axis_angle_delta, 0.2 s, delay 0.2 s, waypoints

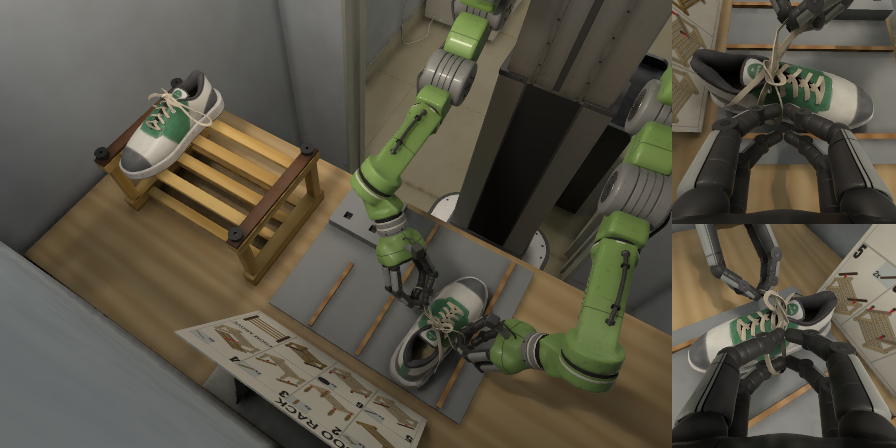R 531 -31 120, 39 64 -67, 88 -47 7, 0, tips 18 -5 144, 18 8 143, -18 7 145, -18 -5 142. L 544 90 95, -1 -60 -80, -100 2 0, 0, tips 19 5 144, 18 -10 144, -18 -8 147, -18 8 146. Base. Camera 880 50 1024, -39 -30 -87, -55 84 -4

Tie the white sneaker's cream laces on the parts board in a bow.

right position: 0.0 -0.6 0.0; rotation: 0.17 0.91 0.38 0.2; thumb: 0.0 0.9 -0.5; index: 0.0 -1.2 -0.6; middle: 0.0 -0.9 -0.4; ring: 0.0 0.6 -0.3
left position: 0.2 0.3 0.3; rotation: -1.00 -0.08 0.01 2.8; thumb: 0.0 -1.0 -0.5; index: 0.0 1.4 -0.7; middle: 0.0 0.0 0.0; ring: 0.0 0.0 0.1
base: 0.0 0.0 0.0
